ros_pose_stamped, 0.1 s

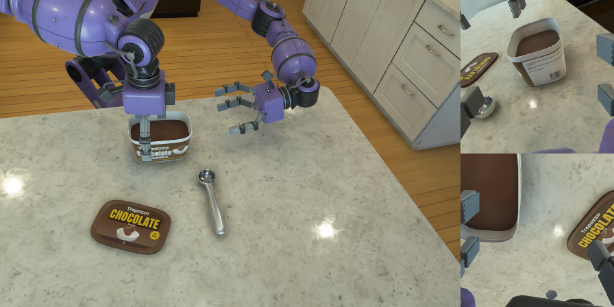R 437 -460 134, 2 -1 -100, 55 -84 2, 128. L 529 -257 101, -69 -68 -22, -68 72 -10, 128. Camera 805 -908 741, -22 63 -75, 88 46 13
right_pose: {position: {x: 0.4368, y: -0.4601, z: 0.1339}, orientation: {x: 0.959, y: 0.285, z: 0.007, w: 0.006}}
right_gripper: {position: 0.1280}
left_pose: {position: {x: 0.5289, y: -0.2574, z: 0.1006}, orientation: {x: 0.258, y: -0.739, z: 0.267, w: 0.562}}
left_gripper: {position: 0.1277}

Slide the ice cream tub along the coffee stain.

right_pose: {position: {x: 0.4215, y: -0.4153, z: 0.1379}, orientation: {x: 0.947, y: 0.322, z: 0.004, w: -0.002}}
left_pose: {position: {x: 0.5290, y: -0.2574, z: 0.1006}, orientation: {x: 0.259, y: -0.739, z: 0.267, w: 0.562}}
